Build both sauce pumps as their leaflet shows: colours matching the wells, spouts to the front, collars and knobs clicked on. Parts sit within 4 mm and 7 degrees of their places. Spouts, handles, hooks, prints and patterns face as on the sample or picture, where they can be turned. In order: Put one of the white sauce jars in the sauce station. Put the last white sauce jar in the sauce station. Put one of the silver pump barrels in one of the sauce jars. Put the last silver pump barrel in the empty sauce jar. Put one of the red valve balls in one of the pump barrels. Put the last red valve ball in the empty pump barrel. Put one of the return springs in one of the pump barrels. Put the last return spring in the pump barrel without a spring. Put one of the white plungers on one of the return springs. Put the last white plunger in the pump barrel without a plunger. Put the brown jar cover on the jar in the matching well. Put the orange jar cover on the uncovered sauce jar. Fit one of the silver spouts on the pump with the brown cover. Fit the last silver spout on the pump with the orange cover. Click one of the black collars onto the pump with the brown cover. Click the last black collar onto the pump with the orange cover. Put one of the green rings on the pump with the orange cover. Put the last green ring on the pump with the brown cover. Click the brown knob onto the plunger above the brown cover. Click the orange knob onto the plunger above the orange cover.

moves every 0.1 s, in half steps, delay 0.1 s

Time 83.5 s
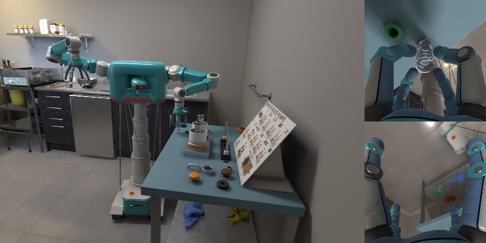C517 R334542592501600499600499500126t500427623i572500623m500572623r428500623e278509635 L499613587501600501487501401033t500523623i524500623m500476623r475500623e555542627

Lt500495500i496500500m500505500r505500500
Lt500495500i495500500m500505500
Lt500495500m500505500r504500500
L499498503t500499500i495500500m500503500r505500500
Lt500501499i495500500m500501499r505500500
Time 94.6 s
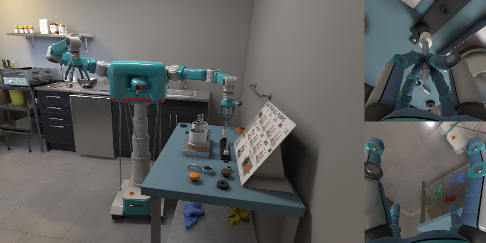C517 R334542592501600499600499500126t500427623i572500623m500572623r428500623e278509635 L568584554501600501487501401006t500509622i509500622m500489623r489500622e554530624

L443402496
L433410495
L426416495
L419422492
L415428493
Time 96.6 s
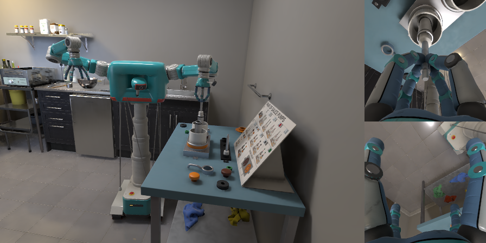C517 R333542592501600499600499500126t500427623i572500623m500572623r428500623e278509635 L531566550500600502487502401006t500509622i509500622m500489623r489500622e549523617

L500552500t500481487i472499479m499529477r529499477
L501546502i472499479m499529477r529499477
L501536502i472499479m499530477r529499477
L501524502i472499479m499530477r529499478
L499514503i472499479m499530477r529499478
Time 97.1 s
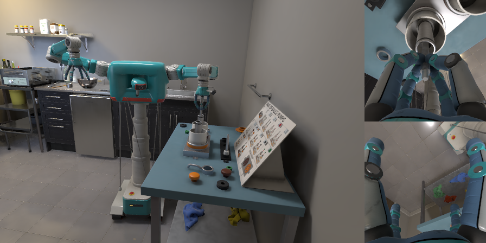C517 R334542592501600499600499500126t500427623i572500623m500572623r428500623e278509635 L531575550500600502487502401006t500509622i509500622m500489622r489500622e550527618

L499508503i472499479m499530477r529499478
Li472499479m499530477r529499478
Li472499479m498530477r529499478
Lt500486491i478499485m499524484r523499484
Lt500495498i492500496m499509496r509500496
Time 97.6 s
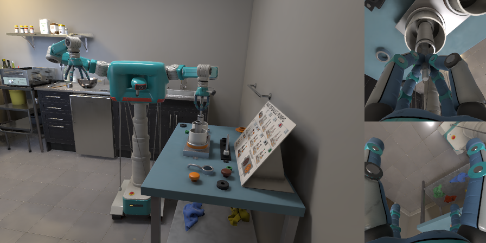C517 R333542592501600499600499500126t500427623i572500623m500572623r428500623e278509635 L531575550500600501487501401006t500509622i509500622m500489623r489500622e550527618

L501506502t500501500i501500500m500499500r499500500
Lt500502500i502500500m500498500r498500500
Lt500503500i503500500m500497500r497500500
Lt500504500i504500500m500497500r497500500
Lt500510500i510500500m500491500r491500500
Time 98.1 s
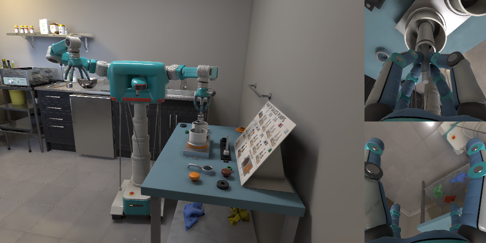C517 R334542592501600499600499500126t500427623i572500623m500572623r428500623e278509635 L531576550500600502487502401014t500513623i512500623m500486623r486500623e550528618

Lt500508500m500493500r493500500
hold
Lt500502500
L498494501
L498476501m500499500
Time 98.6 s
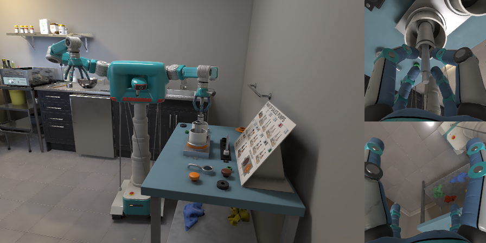C517 R334542592501600499600499500126t500427623i572500623m500572623r428500623e278509635 L531575550500600502487502401029t500521623i521500623m500479623r479500623e550528618

L499456503
L501436502
L501426502
L501436502
L499456503
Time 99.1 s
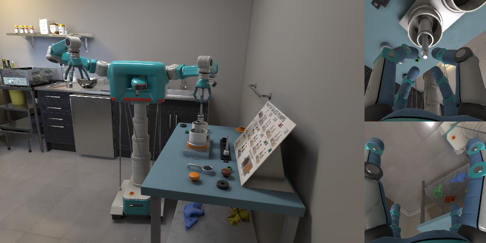C517 R334542592501600499600499500126t500427623i572500623m500572623r428500623e278509635 L531561550500600502487502401029t500521623i521500623m500478623r479500623e548522617

L499478503
L500492500
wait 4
L499498503
hold
hold
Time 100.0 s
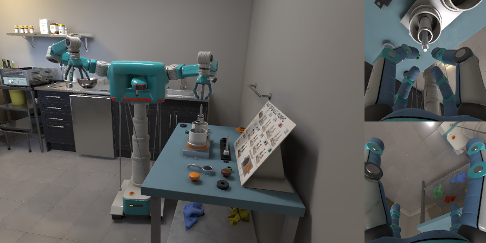C517 R334542592501600499600499500126t500427623i572500623m500572623r428500623e278509635 L531558550500600502487502401029t500521623i521500623m500478623r479500623e548521617

B501500500
B508500499
B522500497
B536500495
B547500492
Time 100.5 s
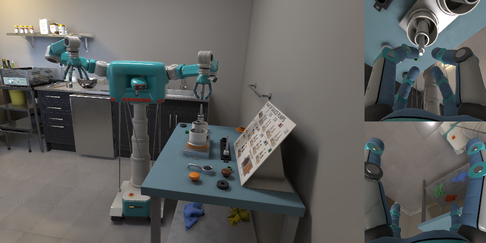C517 R333542581501600499600499499126t500427623i572500623m500572623r428500623e277509626 L531558538500600502487502401029t500521623i521500623m500478623r479500623e548521607

B553499490
B554499490
B550499495
L502496506500500500500 B542498498
B529498499
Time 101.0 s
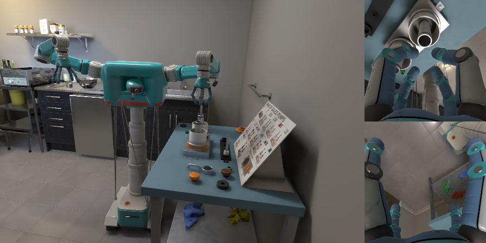C517 R330543558501600500600499496126t500427623i572500623m500572623r428500623e276509605 L526559509500600502483502402029t500521623i521500623m500478623r479500623e546521575

B514498504
hold
hold
hold
hold
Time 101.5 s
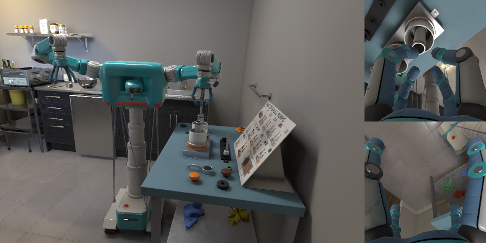C517 R331542555501600499600499497126t500427623i572500623m500572623r428500623e276509600 L527558507500600502484502401029t500521623i521500623m500478623r479500623e546521573

hold
hold
hold
L499496503
hold
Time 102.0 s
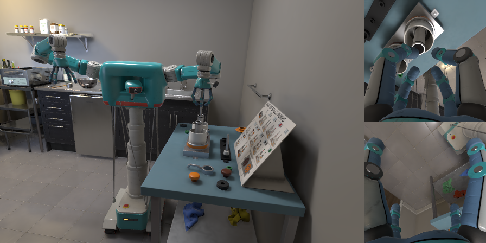C517 R331542555501600499600499497126t500427623i572500623m500572623r428500623e276509600 L527558507500600502484502401029t500521623i521500623m500478623r479500623e546521573

L503500501 B500500500
L521510499
L543522494
L567538490
L582550488
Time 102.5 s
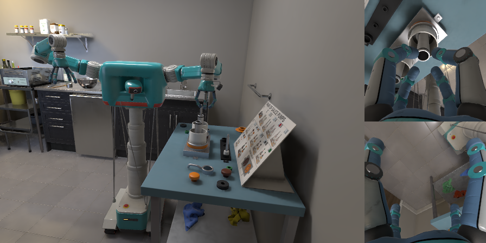C517 R331542555501600499600499497126t500427623i572500623m500572623r428500623e276509600 L535564505500600503484502401029t500521623i521500623m500478623r479500623e547523574

L589558486497500499500
L587560488
L582564488499500498500
L575568488
L552560493499500498500
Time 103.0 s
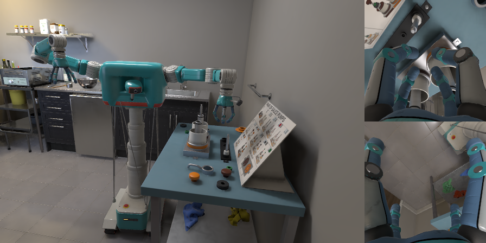C517 R331542555501600499600499497126t500427623i572500623m500572623r428500623e276509600 L558582502500600502484502401029t500521623i521500623m500478623r479500623e546530572

L530546495
L513524499
L503506501
hold
hold
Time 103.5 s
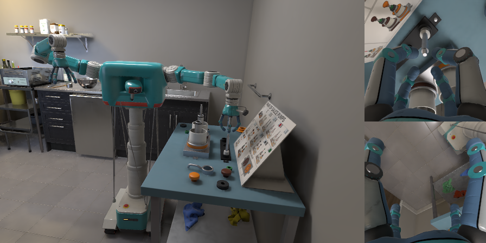C517 R331542555501600499600499497126t500427623i572500623m500572623r428500623e276509600 L563588501500600502484502401029t500521623i521500623m500478623r479500623e544533570

hold
hold
L499526503
L499554503
L499558503
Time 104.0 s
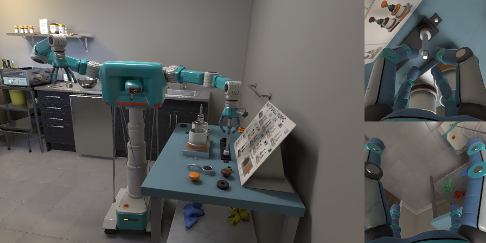C517 R331542555501600499600499497126t500427623i572500623m500572623r428500623e276509600 L562594502500600502484502401029t500521623i521500623m500478623r479500623e544536570

L501544502497500499500
L501522502
hold
hold
hold
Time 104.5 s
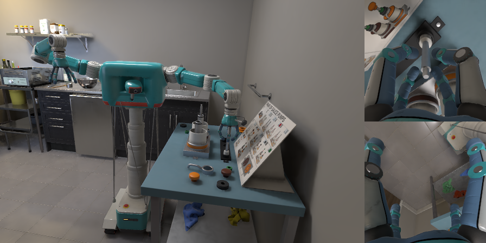C517 R331542555501600499600499497126t500427623i572500623m500572623r428500623e276509600 L563601502501600500484501401029t500521623i521500623m500478623r479500623e544539571

hold
hold
L498496501
hold
hold
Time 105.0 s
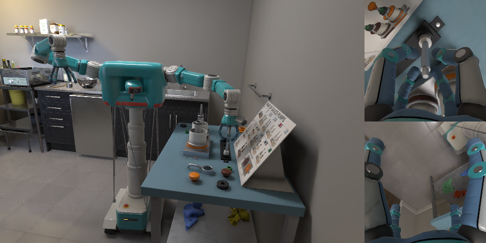C517 R331542555501600499600499497126t500427623i572500623m500572623r428500623e276509600 L563601502501600500484501401029t500521623i521500623m500478623r479500623e545539571

hold
Lt500496500i496500500m500505500r504500500
hold
Lt500496500i496500500r504500500
Lt500496500i495500500m500505500r504500500
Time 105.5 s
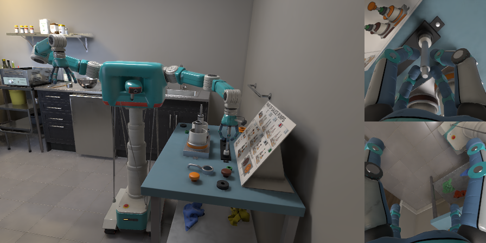C517 R331542555501600499600499497126t500427623i572500623m500572623r428500623e276509600 L562601502501600500484501401022t500517623i518500623m500482623r482500623e545539571

Lt500496500m500505500r504500500
Lt500496500i495500500m500505500r504500500
Lt500496500i495500500m500505500r505500500
Lt500496500i495500500m500505500r505500500
Lt500496500i495500500m500506500r505500500
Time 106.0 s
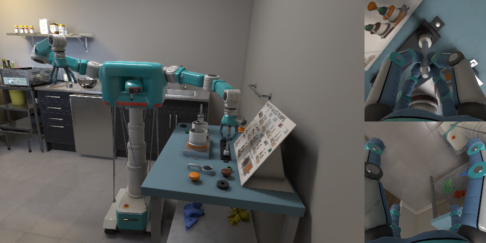C517 R331542555501600499600499497126t500427623i572500623m500572623r428500623e276509600 L562601502501600500484501401011t500512623i512500624m500488624r488500623e545539571

Lt500501500i499500500m500500499r505500500
Lt500493496i488500494m500513493r511500494
L501498502t500484490i477500484m500524483r522500484
Lt500478485i469500475m500531476r529500476
Li470500476r528500478
L499482503t500480486i471500477m500529478r527500479
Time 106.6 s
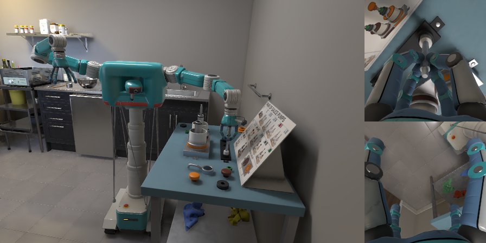C517 R331542555501600499600499497126t500427623i572500623m500572623r428500623e276509600 L563601502501600501484501401007t500510622i510500623m500490623r491500622e545539571

L500456500
L495428503
L482406509
L467396516
L455398522
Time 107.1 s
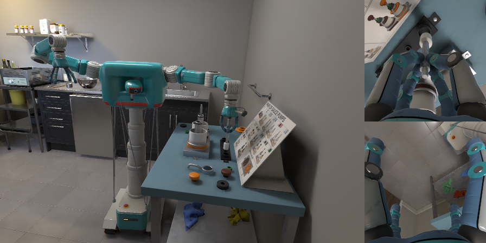C517 R331542555501600499600499497126t500427623i572500623m500572623r428500623e276509600 L559581503501600500484500401007t500510622i510500623m500490623r490500622e547530574

L443404526
L434412530503500501500
L429418533
L425424535
L421432536
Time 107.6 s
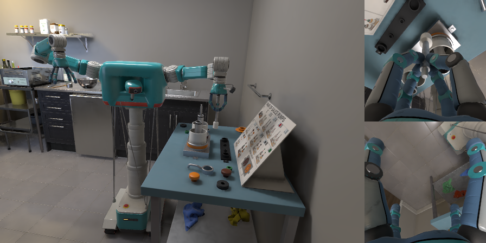C517 R331542555501600499600499497126t500427623i572500623m500572623r428500623e276509600 L541558510501600501484501401007t500510622i510500623m500490623r490500622e550520579

L419444537
L432468531
L456494521
L477506512
hold
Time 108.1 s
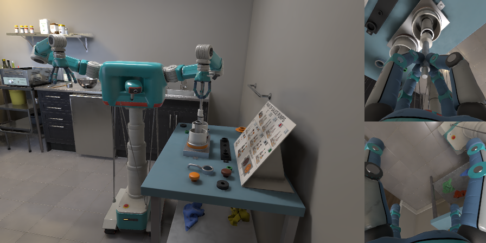C517 R331542555501600499600499497126t500427623i572500623m500572623r428500623e276509600 L526552517501600501484501401007t500510622i510500623m500490623r490500622e550518581

L499500503
hold
hold
hold
L500516500499500498500
L499532498500500496500
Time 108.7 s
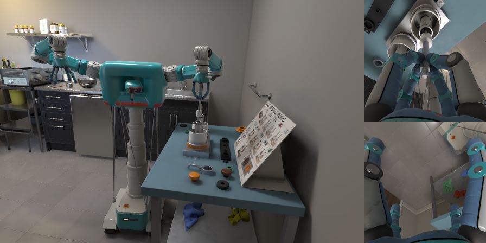C517 R331542555501600499600499497126t500427623i572500623m500572623r428500623e276509600 L525554517501600501484501401007t500510622i510500623m500490623r490500622e551518581

L499530498
L498524501
L499526503
L501528502
L501540502
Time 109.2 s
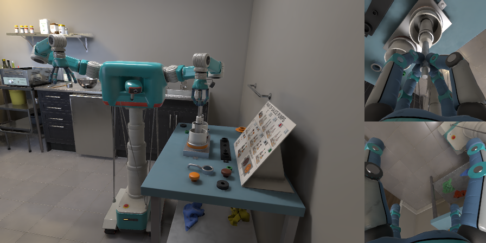C517 R330542555501600499600499497126t500427623i572500623m500572623r428500623e276509600 L525563517503600501484501401007t500510622i510500623m500490623r490500622e551521581

L501550502t500481487i471501477m501529478r527501479
L500552500i471501477m501529478r527501479
L500546500i471501477m501529478r527501479
L501536502i471501477m501529478r527501479
L501526502i471501477m501529478r527501479
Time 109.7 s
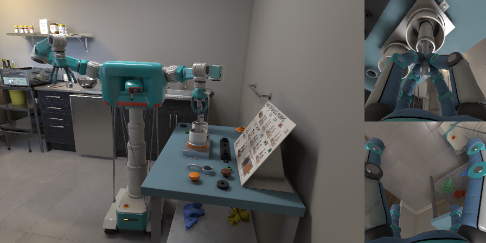C517 R330542555501600499600499497126t500427623i572500623m500572623r428500623e276509600 L525573517503600501484501401007t500510622i510500623m500490623r490500622e552525582

Li471501477m501529478r527501479
L498506501i471501477m501529478r527501479
Li471501477m502529478r527501479
Li471501477m502529478r527501479
Li471501477m502529478r527501479
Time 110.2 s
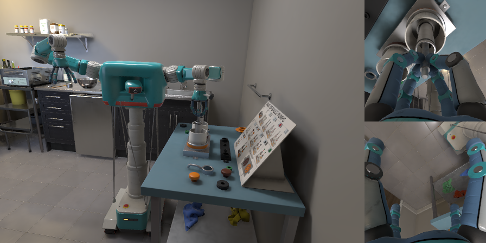C517 R330542555501600499600499497126t500427623i572500623m500572623r428500623e276509600 L525575517503600500484501401007t500510622i510500622m500490623r491500622e552526582

Li471501477m502529478r527501479
Li471501477m502529478r527501479
Lt500487493i479501487m501520488r519501488
Lt500497499i495500498m500505498r505500498
L501504502t500501500i501500500m500499500r499500500
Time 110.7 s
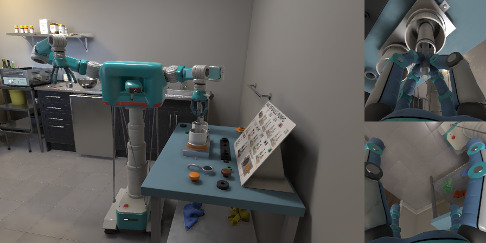C517 R330542555501600499600499497126t500427623i572500623m500572623r428500623e276509600 L525574517503600500484501401008t500511622i511500623m500490623r490500622e552526582

Lt500502500i502500500m500498500r498500500
Lt500503499i503500499m500497499r497500499
Lt500505500i505500500m500494500r494500500
Lt500509500i509500500m500490500r490500500
Lt500507501r492500501
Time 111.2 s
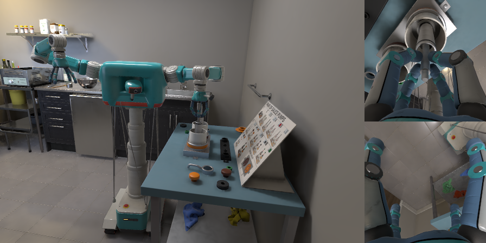C517 R331542555501600499600499497126t500427623i572500623m500572623r428500623e276509600 L526575517503600501484501401020t500517622i516500623m500484623r484500622e553526582

Li505500500m500495500
L500490500t500505500i506500500m500494500r494500500
L498464501t500513500i513500500m500487500r487500500
L502440503t500520500i520500500m500480500r480500500
L510432508
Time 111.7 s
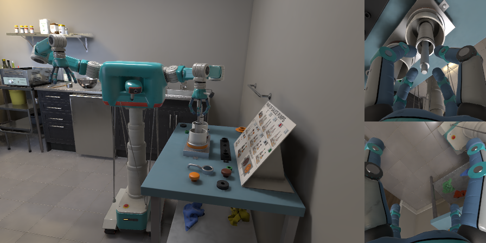C517 R331542555501600499600499497126t500427623i572500623m500572623r428500623e276509600 L526569517503600501484501401050t500532623i531500623m500469623r469500623e552524582

L522434517i511500500m500489500
L549442536r495500500
L573454551
L586466561
L592476563
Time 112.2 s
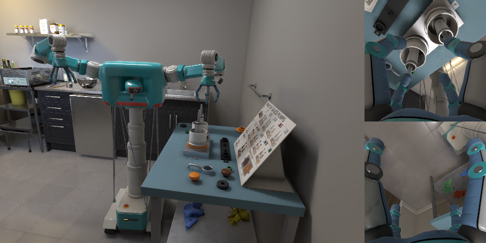C517 R331542555501600499600499497126t500427623i572500623m500572623r428500623e276509600 L540555527503600501484501401070t500542623i541500623m500459623r459500623e557516594

L592486563501500502500
L593492564
L596498565
L594504566498500501500
L593512564
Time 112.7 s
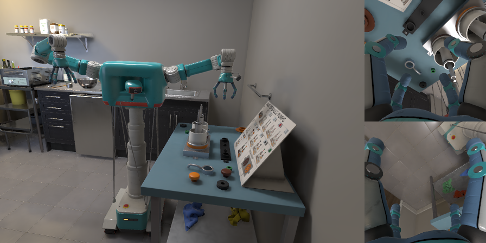C517 R331542555501600499600499497126t500427623i572500623m500572623r428500623e276509600 L566554544502600501483501401070t500542623i541500623m500458623r459500623e559507615

L592518563
L591526561
L588534560
L584544558
L580552556e502506511
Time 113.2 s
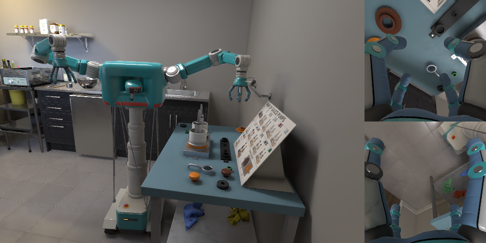C517 R331542555501600499600499497126t500427623i572500623m500572623r428500623e276509600 L590562561501600501483501401070t500542623i541500623m500458623r459500623e557502625

L575562552500500500500
L569572546
L563582543
L554590537
L543596530
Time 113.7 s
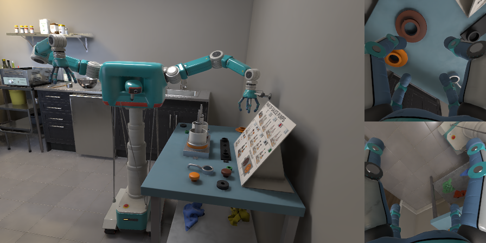C517 R331542555501600499600499497126t500427623i572500623m500572623r428500623e276509600 L609586574501600501483501401070t500542623i541500623m500458623r459500623e560507622

L534600524
L525604517500498500500
L515598512
L506578506
L502550503
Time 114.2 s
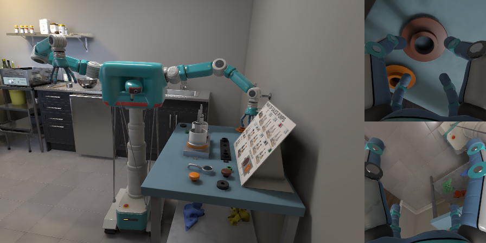C517 R331542555501600499600499497126t500427623i572500623m500572623r428500623e276509600 L614610578500600501484501401070t500542623i541500623m500458623r459500623e563520614

L501522502
hold
hold
hold
hold
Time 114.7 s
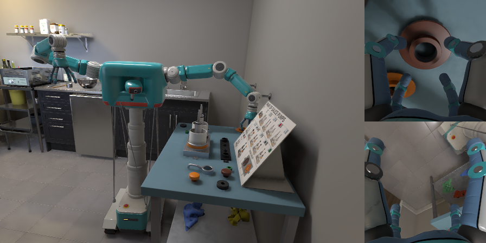C517 R331542555501600499600499497126t500427623i572500623m500572623r428500623e276509600 L614613578501600501484501401070t500542623i541500623m500458623r459500623e563522613

hold
L499498498
hold
hold
hold
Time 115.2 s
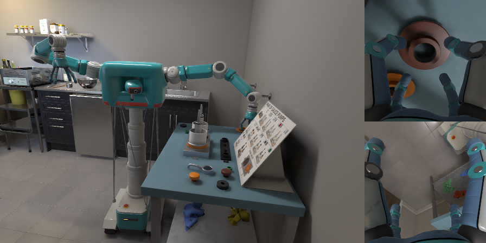C517 R331542555501600499600499497126t500427623i572500623m500572623r428500623e276509600 L614613578501600501484501401070t500542623i541500623m500458623r459500623e563522613

L500516504
L499534506
L499538506
L499528503
L501514502
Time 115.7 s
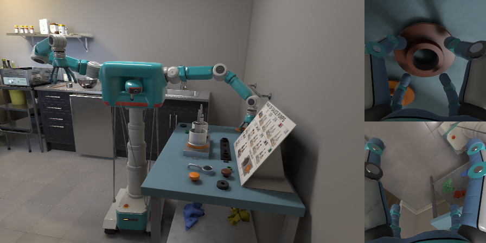C517 R331542555501600499600499497126t500427623i572500623m500572623r428500623e276509600 L614620578500600501484501401070t500542623i541500623m500458623r459500623e563527611

hold
hold
hold
Lt500495500i495500500m500505500r505500500
hold
Lt500495500i495500500m500505500r505500500
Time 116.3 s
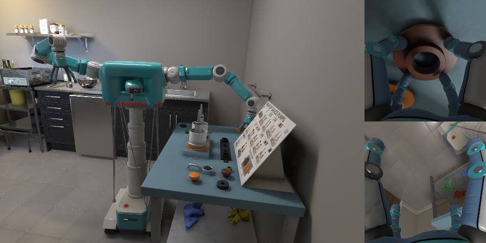C517 R331542555501600499600499497126t500427623i572500623m500572623r428500623e276509600 L614621579501600501484501401064t500538623i539500623m500461623r461500623e563527611

Lt500495500i495500500m500505500r505500500
Lt500495500i495500500m500505500r505500500
Lt500495500i495500500m500505500r505500500
Lt500495500i495500500m500505500r505500500
Lt500500501i495500500m500505500r502500500
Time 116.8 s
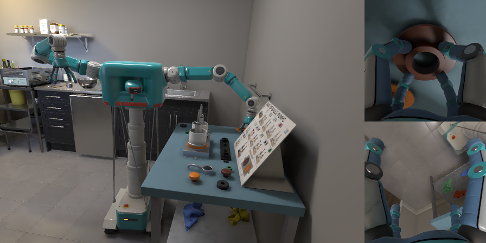C517 R331542555501600499600499497126t500427623i572500623m500572623r428500623e276509600 L614621579501600501484501401052t500532624i532500623m500467623r467500623e563527611

Lt500497499i495500499m500505499r505500499
Lt500490496i486500495m500515495r515500495
Lt500483494i477500491m500523491r524500491
Lt500482494i475500490m500525490r526500490
L498482501i476500490r525500490
L497456499
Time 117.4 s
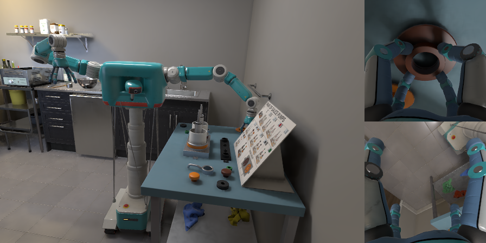C517 R331542555501600499600499497126t500427623i572500623m500572623r428500623e276509600 L614619578501600501484501401049t500531623i531500623m500469623r469500623e563527611

L492428498
L480404494
L466394491
L454396487501500502500
L443404482
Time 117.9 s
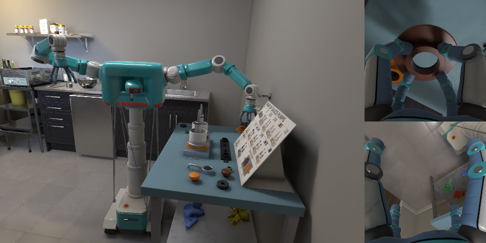C517 R331542555501600499600499497126t500427623i572500623m500572623r428500623e276509600 L607596576501600501484501401049t500531623i531500623m500469623r469500623e560510621

L435412480
L427416478e485464540
L420422475
L416428473
L415434474
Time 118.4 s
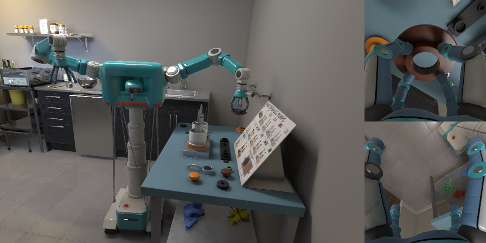C517 R331542555501600499600499497126t500427623i572500623m500572623r428500623e276509600 L586574569501600501484501401049t500531623i531500623m500469623r469500623e556500631

L411438471
L405444470
L405448470
L404452468
L400456466
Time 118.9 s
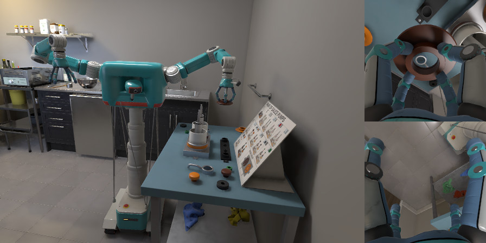C517 R331542555501600499600499497126t500427623i572500623m500572623r428500623e276509600 L558559559501600501484501401049t500531623i531500623m500469623r469500623e555498631

L399462467
L397468468501502502500
L397476468
L415490474
L439506482
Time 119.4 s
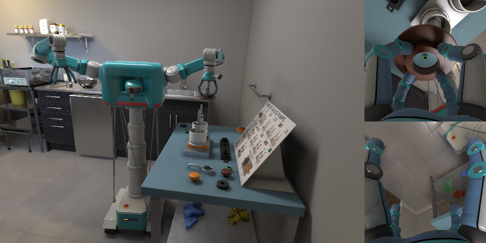C517 R331542555501600499600499497126t500427623i572500623m500572623r428500623e276509600 L534553551501600501483501401049t500531623i531500623m500469623r469500623e559505618

L466510491
L487504499
hold
hold
hold
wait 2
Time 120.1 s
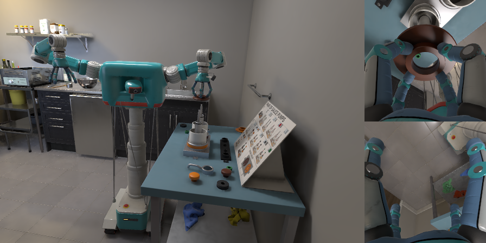C517 R331542555501600499600499497126t500427623i572500623m500572623r428500623e276509600 L530555550501600501483501401049t500531623i531500623m500469623r469500623e559507615

L501498502
hold
L501498502
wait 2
L503522501
L506548498
L504566500497500499500
L502572499
